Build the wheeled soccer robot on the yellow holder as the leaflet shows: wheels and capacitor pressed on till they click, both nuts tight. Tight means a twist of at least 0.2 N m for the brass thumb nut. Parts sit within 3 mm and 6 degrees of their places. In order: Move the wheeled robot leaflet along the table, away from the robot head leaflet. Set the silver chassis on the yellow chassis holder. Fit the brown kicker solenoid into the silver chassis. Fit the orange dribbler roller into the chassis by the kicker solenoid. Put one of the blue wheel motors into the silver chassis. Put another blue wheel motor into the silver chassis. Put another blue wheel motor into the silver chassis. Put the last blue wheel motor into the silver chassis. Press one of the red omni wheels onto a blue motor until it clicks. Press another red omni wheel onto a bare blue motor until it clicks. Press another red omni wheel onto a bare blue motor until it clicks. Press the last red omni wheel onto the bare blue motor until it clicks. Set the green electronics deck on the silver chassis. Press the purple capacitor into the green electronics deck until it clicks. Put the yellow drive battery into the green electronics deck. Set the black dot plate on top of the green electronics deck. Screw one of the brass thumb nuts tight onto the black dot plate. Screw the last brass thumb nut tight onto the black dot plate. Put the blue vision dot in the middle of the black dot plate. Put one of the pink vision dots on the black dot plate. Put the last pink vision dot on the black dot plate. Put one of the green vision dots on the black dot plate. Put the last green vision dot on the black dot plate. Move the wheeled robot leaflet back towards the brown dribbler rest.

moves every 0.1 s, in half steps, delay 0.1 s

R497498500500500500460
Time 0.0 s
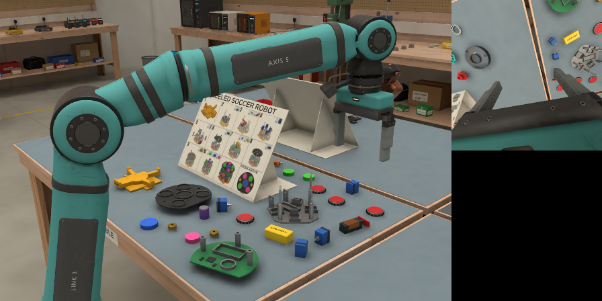C520 R567589491500600500444500583110

R493500520504494504460
R488506546512486510460
R482516590525474518472
R475524630537462526500
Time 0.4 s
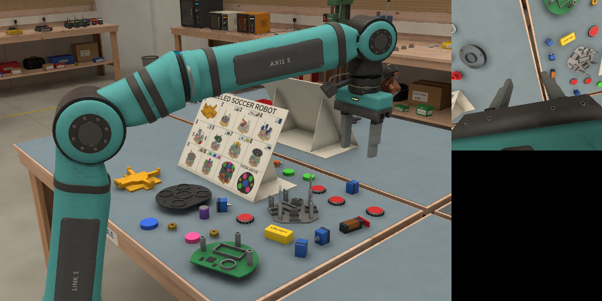C520 R566590495497600503440495580051

R470530660548454532500
R466530677555450534500
R463530682561450531500
R464528684565452527500
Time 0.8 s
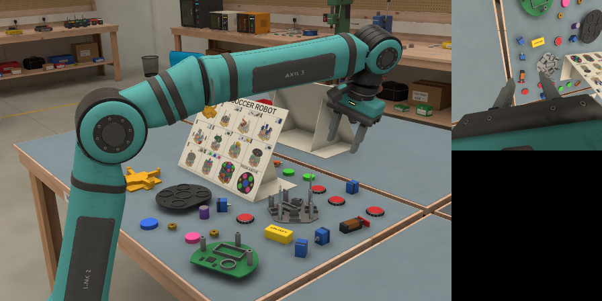C520 R562595521477594525426466558050

R464528684570454526500
R466526682573456523500
R467526681575460521500
R467524681576464518500
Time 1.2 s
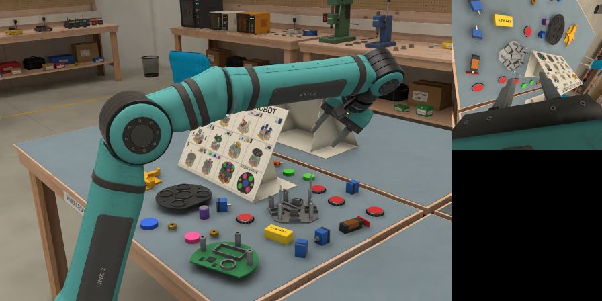C520 R558600550456576548421441520050

R469522680579468515500
R469522680582472512500
R468520673580476511500
R464518663579480509500
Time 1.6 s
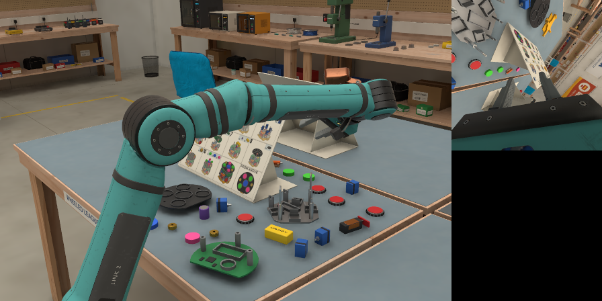C520 R553604580441547565426437478050

R462514637568486506500
R462510604555492504500
R469504564535496503500
R480500532521500502500
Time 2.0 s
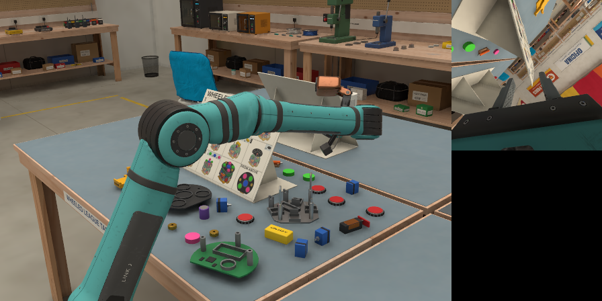C520 R548607601434520572431448451050

hold
hold
R497498500500500500500
hold
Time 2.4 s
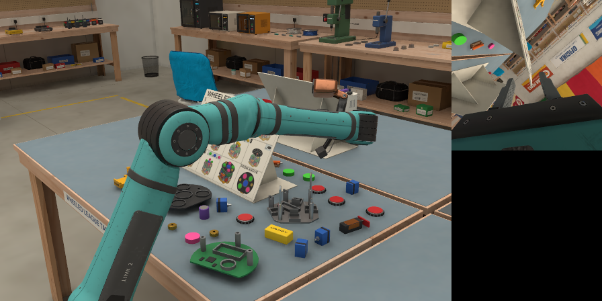C520 R546607604434515573431450448050

hold
R499498499
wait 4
R499496499
R496494498
hold
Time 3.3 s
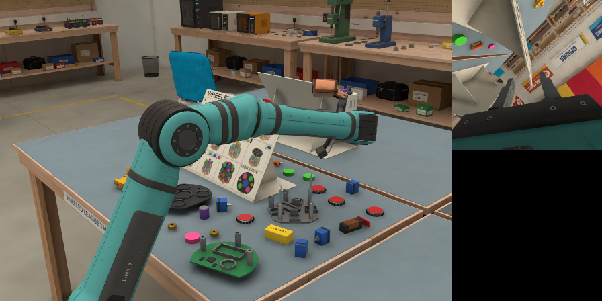C520 R546607604434515573431450448050

hold
hold
R499498499
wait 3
R484502509500498500500
R471504521
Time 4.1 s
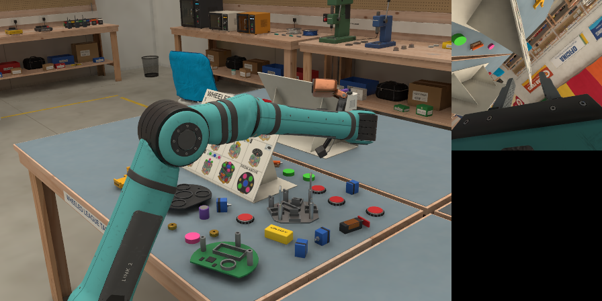C520 R546607604434515573431450448050

R457508533
R453508540501498501500
R453508543
R455508543
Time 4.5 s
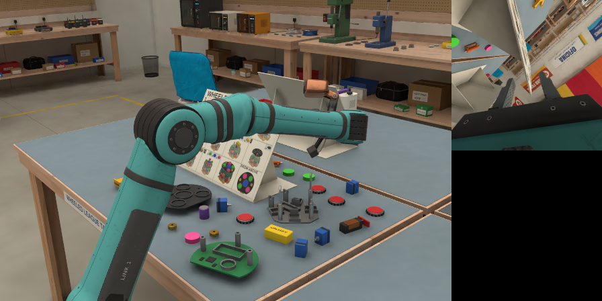C520 R540608609433515572432450447050

R460506539
R466504531
R478502520
hold
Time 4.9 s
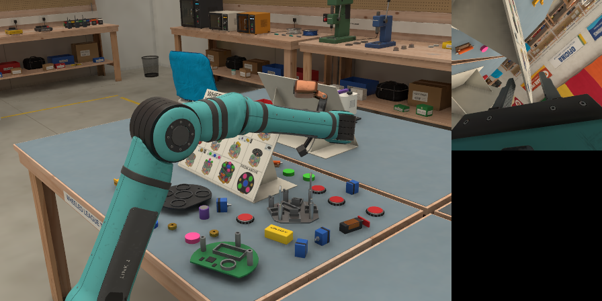C520 R534610616432514572432450446050

hold
R499496499500500500460
R499496499500500500460
R499496499500500500460
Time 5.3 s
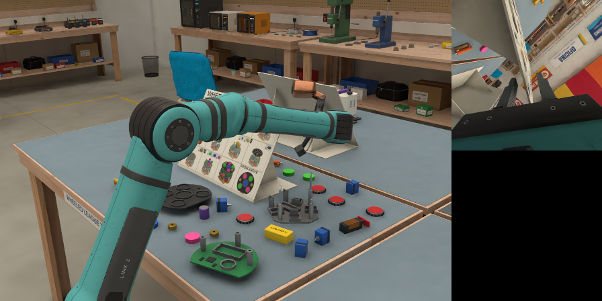C520 R533610617432514572432450446029

hold
hold
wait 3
R497480497
R496458501
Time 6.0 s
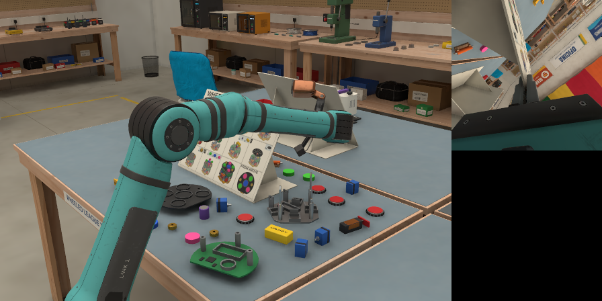C520 R533610617433515572432450447003

R489428515500500500500
R477410534
R461418568
R445442594506500503500
